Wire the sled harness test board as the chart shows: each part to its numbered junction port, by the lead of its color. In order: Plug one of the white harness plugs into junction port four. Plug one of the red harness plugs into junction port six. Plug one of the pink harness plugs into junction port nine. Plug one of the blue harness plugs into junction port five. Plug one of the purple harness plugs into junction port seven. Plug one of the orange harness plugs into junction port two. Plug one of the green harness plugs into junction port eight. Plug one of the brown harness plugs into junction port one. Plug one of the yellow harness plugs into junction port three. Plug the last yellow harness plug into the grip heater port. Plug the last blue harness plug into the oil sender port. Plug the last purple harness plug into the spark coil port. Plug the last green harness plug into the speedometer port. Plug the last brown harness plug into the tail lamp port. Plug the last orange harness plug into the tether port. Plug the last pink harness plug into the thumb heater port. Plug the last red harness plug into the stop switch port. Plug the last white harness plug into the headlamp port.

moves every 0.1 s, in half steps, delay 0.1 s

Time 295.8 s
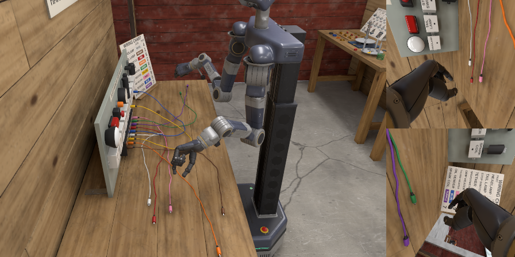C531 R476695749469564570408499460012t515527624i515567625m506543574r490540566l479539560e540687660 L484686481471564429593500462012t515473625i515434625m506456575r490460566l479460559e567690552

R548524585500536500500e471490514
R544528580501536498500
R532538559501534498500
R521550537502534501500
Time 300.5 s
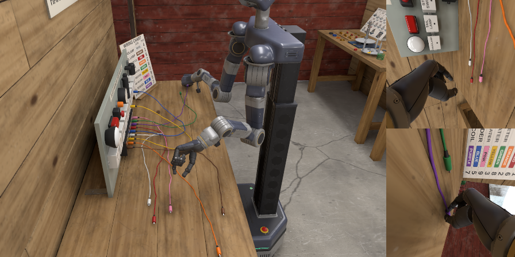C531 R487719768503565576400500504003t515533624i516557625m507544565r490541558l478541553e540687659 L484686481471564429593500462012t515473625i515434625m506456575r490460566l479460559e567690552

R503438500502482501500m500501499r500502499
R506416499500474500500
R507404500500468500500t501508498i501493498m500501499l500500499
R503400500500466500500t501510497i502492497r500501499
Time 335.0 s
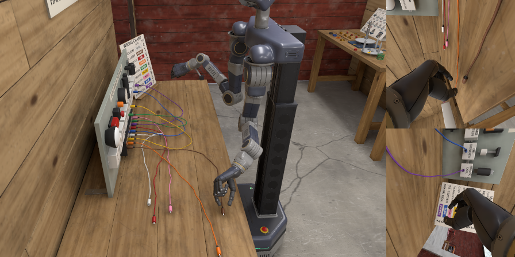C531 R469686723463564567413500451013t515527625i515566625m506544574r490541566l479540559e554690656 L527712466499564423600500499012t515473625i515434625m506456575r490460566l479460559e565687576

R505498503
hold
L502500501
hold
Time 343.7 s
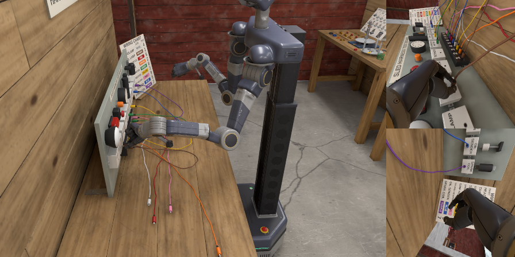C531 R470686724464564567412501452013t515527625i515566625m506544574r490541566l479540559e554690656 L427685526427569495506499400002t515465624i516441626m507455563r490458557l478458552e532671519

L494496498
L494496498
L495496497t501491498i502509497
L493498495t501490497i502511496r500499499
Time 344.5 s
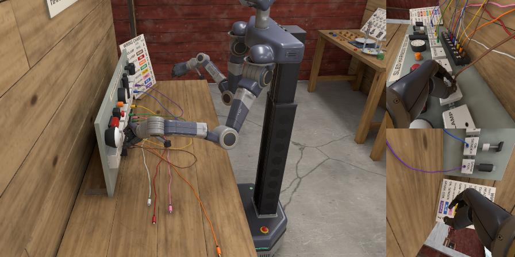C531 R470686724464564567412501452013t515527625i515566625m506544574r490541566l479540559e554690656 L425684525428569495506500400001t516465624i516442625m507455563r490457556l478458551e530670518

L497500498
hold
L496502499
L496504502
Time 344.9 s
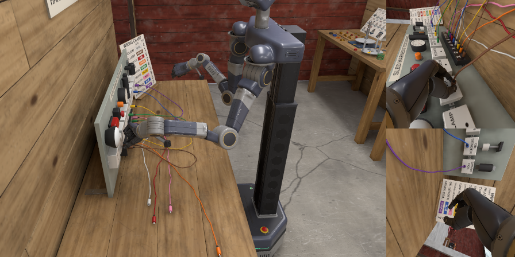C531 R470686724464564567412501452013t515527625i515566625m506544574r490541566l479540559e554690656 L425684525428569495506500400001t516464624i516442625m507455563r490457556l479458551e531670518

L494502501
L493500500
hold
hold
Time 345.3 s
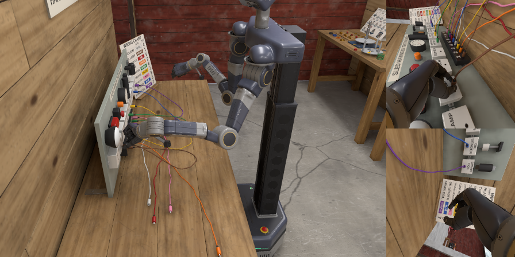C531 R470686724463564567412501452013t515527625i515566625m506544574r490541566l479540559e554690656 L425685526428569495506500400001t517464624i516442625m507455563r490457556l479458551e530670519

L498500499
L502498501t499489497i502512496
Lt500496499i501504499
Lt500501500i500499500
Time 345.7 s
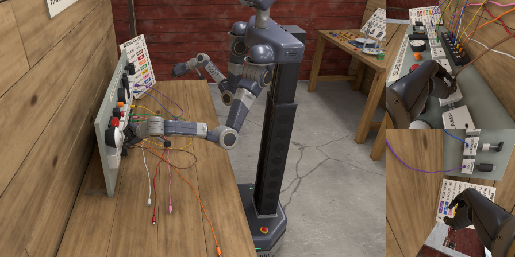C531 R470686724464564567412501452013t515527625i515566625m506544574r490541566l479540559e554690656 L425685526427569495506500400001t517465624i516442625m507455563r490457556l479458551e531671519

Lt500502500i500498500
Lt500503500i499497500
hold
hold
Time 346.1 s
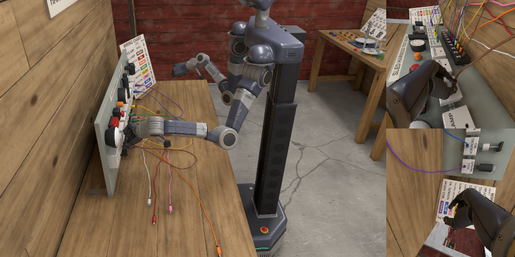C531 R470686724464564567412501452013t515527625i515566625m506544574r490541566l479540559e554690656 L425685526427568495506500400005t517468624i515439625m507455563r490457556l479458551e531670519

L504498501t499501500i500499500m500500502r500500503l500501501
Lm500501507r500502506l501502505
Li500499500m500501505r500501504l500502504
Lt499501500m499501508r500502505l500501503
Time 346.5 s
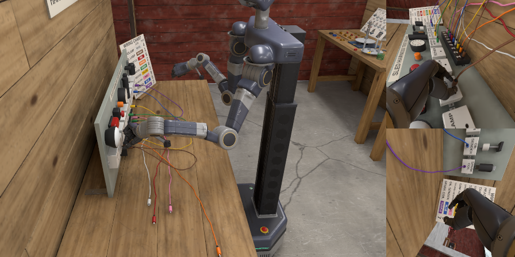C531 R470686724464564567412501452013t515527625i515566625m506544574r490541566l479540559e554690656 L425684526427568495507500400007t516469624i515437625m507456567r490458560l479460554e531671519

Lr500501504l500502503
Lm500500505r500502503
L503500500m500500502r500500502l501501503
L509506501500500507500m500500502r500500502
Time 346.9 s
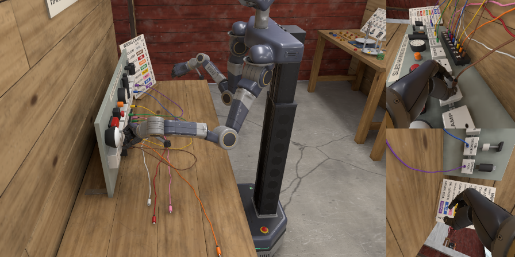C531 R470686724464564567412501452013t515527625i515566625m506544574r490541566l479540559e554690656 L425685526427568495506500400008t515469624i515436626m506457573r490460564l479462557e531671519

L515510503499498512500
L512506501l500499501
hold
hold
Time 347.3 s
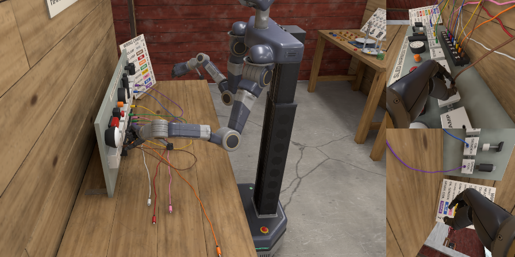C531 R470686724464564567412501452013t515527625i515566625m506544574r490541566l479540559e554690656 L427686526424565494507500400007t515469624i515436626m506457574r490460566l479461559e534674521

Lt499496500i500505500
hold
Lt500495500i501506500
Lt500498500
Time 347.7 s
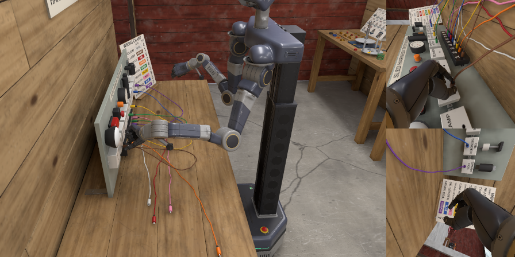C531 R470686724464564567412501452013t515527625i515566625m506544574r490541566l479540559e554690656 L426686526424565494507500400003t515467624i515440626m506457574r490460566l479461559e534674521

Lt501488496i502513495m500500499r500500499l500500499
Lt503476490i504525489m500500497r500500497l500500498
Lt505466483i507533482l501500497
L502496501i506531483m500500497r500500497
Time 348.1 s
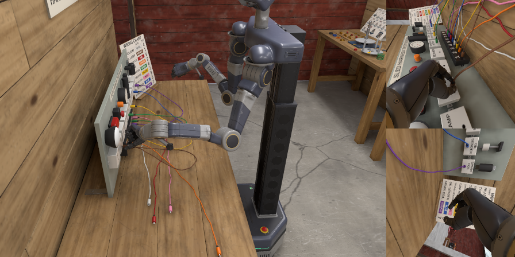C531 R470686724464564567412501452013t515527625i515566625m506544574r490541566l479540559e554690656 L426686526424565494507500400000t515465624i517442625m506456573r490460564l479461558e534674521

L500494500i505533482m500500497r500500497l501499497e499496492
L495494497t504475489i505526487m500500497e495492489
L491496496t502481493i503521491m500500497r499500497l500500498
L486494495500500503500t503478491i504524489m500500497r499500497l500500498
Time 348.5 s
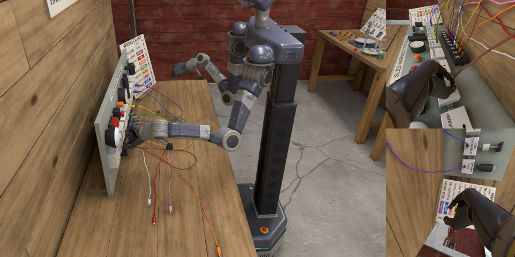C531 R470686724463564567412501452013t515527625i515566625m506544574r490541566l479540559e554690656 L426686526424565495507500400000t515464624i517442625m506456569r491460561l479460555e534673519

L483494493t503474489i503527487m500500497l500500498
L483498496t502472487i499530484m500500497r500499497l500499498
L479494492t504469485i505534481m500500497
L478494489i506533482l500499499
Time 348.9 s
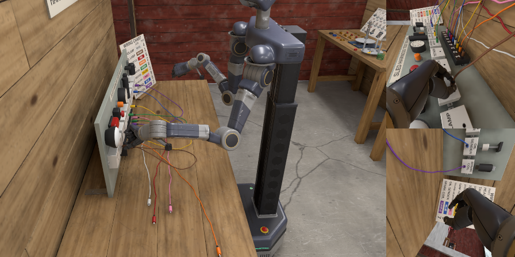C531 R470686724463564567412501452013t515527625i515566625m506544574r490541566l479540559e553690656 L425686525424565496506500400000t516464623i517442625m506456565r490459558l479460552e532671519

Lt503469485m500499498r500499499l500499499
hold
hold
L493498495r500499499
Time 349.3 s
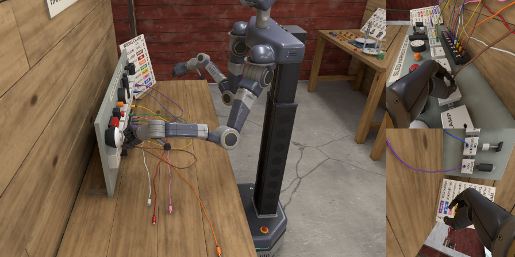C531 R470686724463564567412500452013t515527625i515566625m506544574r490541566l479540559e553690656 L424686525424565496506501400000t517463623i517442625m506455563r490458557l478459551e531671519

L500498500t502476490i504526488
L500498500t501491497i501509497
Lt501500500i500499500r500501500
Lt501502500i501498500
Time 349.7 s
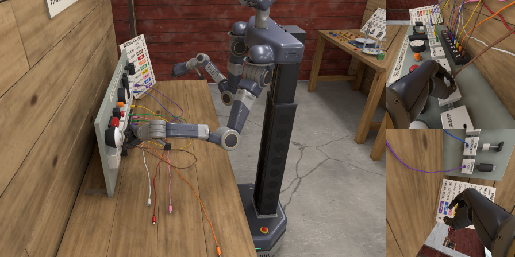C531 R469686724464564567412501452013t515527625i515566625m506544574r490541566l479540559e553690656 L425686526424565495507500400001t516464624i517441626m506455563r490458556l478459551e533672519

Lt501503500i500497500
Lt500504500i500497500
hold
L504498501i499498500m500500502r500500502l500501501
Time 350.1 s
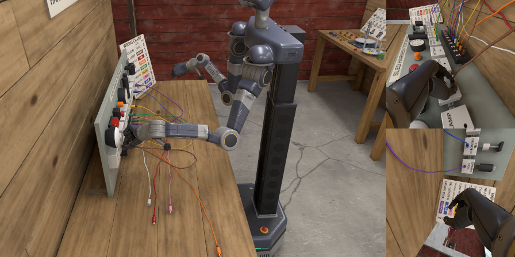C531 R469686724464564567412501452013t515527625i515566625m506544574r490541566l479540559e554690656 L424686525424564495507500400007t517468624i517437626m506455563r490459556l478459551e532672519

L506494502t499502500m500501506r500499504l500501504
L512480501m500503505r500501505l500501503
L516466502t498503501i499499500m500501506l501501505
L513470502m500499504r500500502l500500503
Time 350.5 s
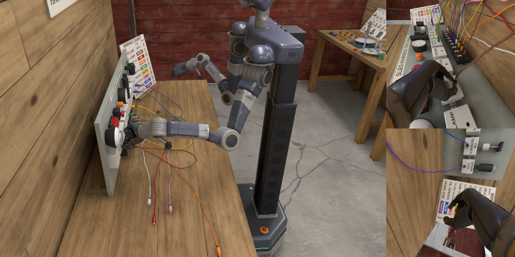C531 R470686724464564567412501452013t515527625i515566625m506544574r490541566l479540559e554690656 L426682526424564495507500400008t516470624i516435626m506458569r490459561l478460555e533672519

L509484501m500499504r500500502l500500503
Lm500499503r500500502l500500502
L503496500
Lm500500502r500500502
L502498501r500500502l500500501
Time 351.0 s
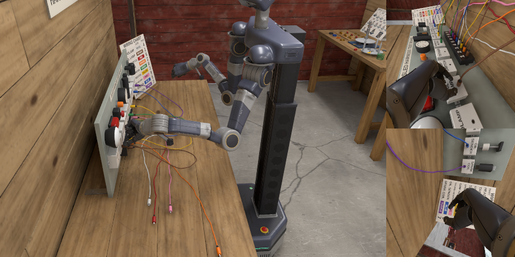C531 R470686724464564567412501452013t515527625i515566625m506544574r490541566l479540559e554690656 L427680526424564495507500400011t515472625i515435626m507456573r490459564l478460558e533672518

hold
Lr500500502
Ll501501501
L502498501
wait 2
L532486503500490500500t500501500i500499500
L563476501500480500500
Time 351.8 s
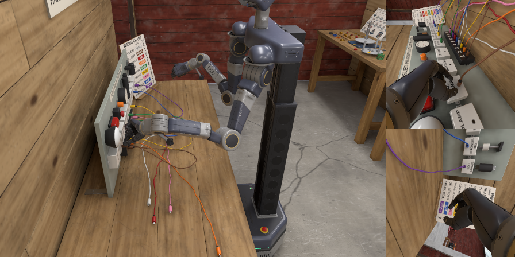C531 R470686724464564567412501452013t515527625i515566625m506544574r490541566l479540559e554690656 L427679526424564494508500400011t515472625i515435626m507457574r490459566l479461560e536674519

L577478488500474500500
L576488468500472500500
L570502446500472500500
L563514432500472500500
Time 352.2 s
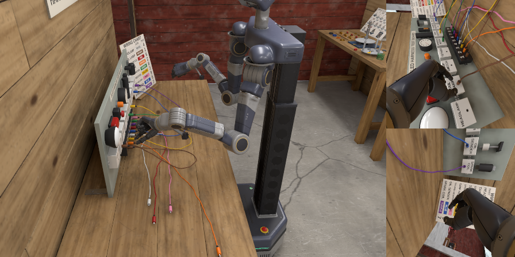C531 R470686724464564567412501452013t515527625i515566625m506544574r490541566l479540559e554690656 L444676520426564479528500404012t515473625i515434626m507457574r490459566l479461560e548682525

L563518425498470499500
L563518422498470499500
L561518423500470500500
L561518423500470500500
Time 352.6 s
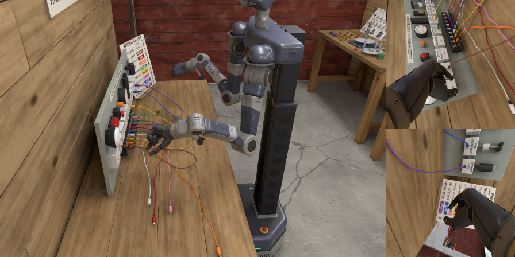C531 R470686724464564567412501452013t515527625i515566625m506544574r490541566l479540559e553690656 L457680503433564462549500413013t515473625i515434626m507457574r490459566l479461560e557686532

L563518422501470498500
L563520422501472498500
L563520422498472499500
L561520421498470499500
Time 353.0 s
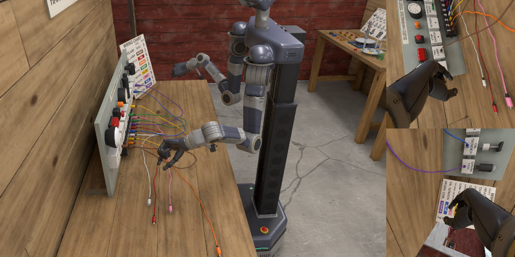C531 R470686724464564567412501452013t515527625i515566625m506544574r490541566l479540559e553690656 L471684485443564449567500426013t515473625i515434626m507457574r490459566l479461560e561688536

L560518422500470500500
L561518423500470500500
L561518423500470500500e513500499
L561518421500470500500
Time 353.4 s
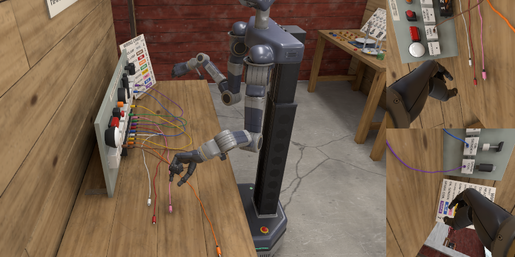C531 R470686724464564567412501452013t515527625i515566625m506544574r490541566l479540559e553690656 L485689467456564437582500443013t515473625i515434626m507457574r490459566l479461560e563688538

L561516421498470499500
L560518422498470499500
L560518422500470500500
L561518421500470500500
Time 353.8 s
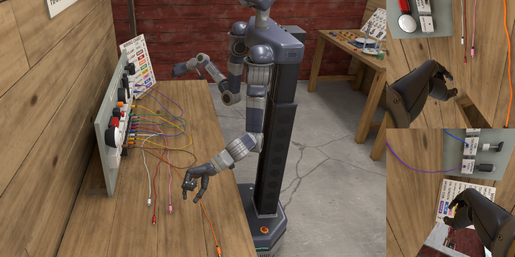C531 R470686724464564567412501452013t515527625i515566625m506544574r490541566l479540559e553690656 L498693448472565429593500463013t515473625i515434626m507457574r490459566l479461560e564687535

L561516421499470502500
L560518422499470502500
L557520425500470500500
L552524434498470499500
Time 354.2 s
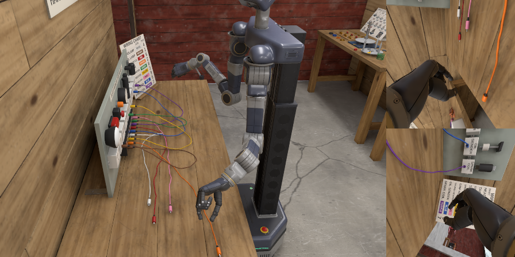C531 R470686724464564567412501452013t515527625i515566625m506544574r490541566l479540559e553690656 L512697430488565425599501485013t515473625i515434626m507457574r490459566l479461560e564686530

L536536452498472499500
L520550472500472500500
L508552489500474500500
L500546500498480499500
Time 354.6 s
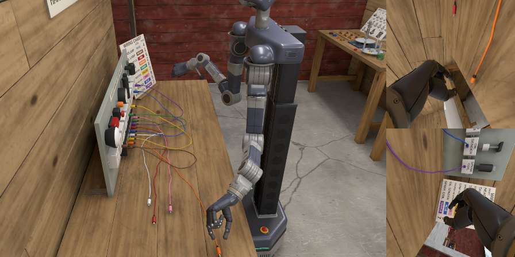C531 R470686724464564567412501452013t515527625i515566625m506544574r490541566l479540559e553690656 L519707420505565424600500507013t515473625i515434626m507457574r490459566l479461560e563686531

L499530504498488499500
L500512503
L502502501500498500500
hold
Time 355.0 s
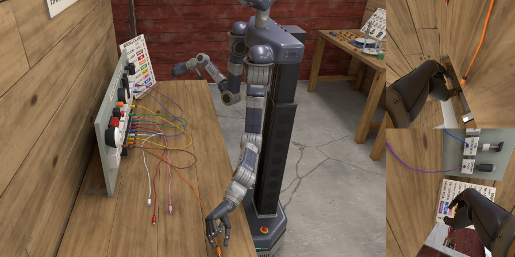C531 R470686724464564567412501452013t515527625i515566625m506544574r490541566l479540559e553690656 L519712420511564424599500515013t515473625i515434626m507457574r490459566l479461560e562687533

hold
L500514503
L499528504
L499530504
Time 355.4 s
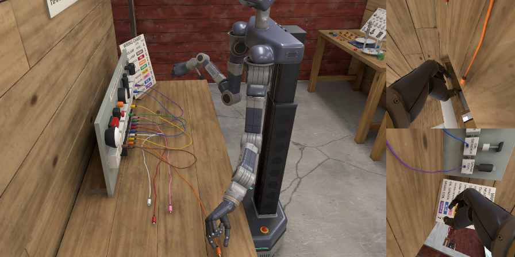C531 R470686724464564567412501452013t515527625i515566625m506544574r490541566l479540559e553690656 L519715420512565425599499515013t515473625i515434626m507457574r490459566l479461560e562687533

L500526503
L500520503
L503514502
L502506501
